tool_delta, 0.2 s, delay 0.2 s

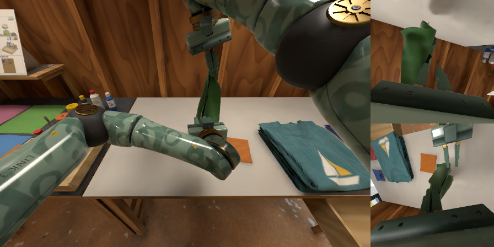R 90 141 421, 32 95 3, -94 32 -15, 2. L 56 302 376, -9 25 96, -100 2 -10, 22. Base. Head 0 40. Camera 1313, 0 65 76, 100 0 0

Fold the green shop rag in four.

R500500500500500500501 L500499524500500500500
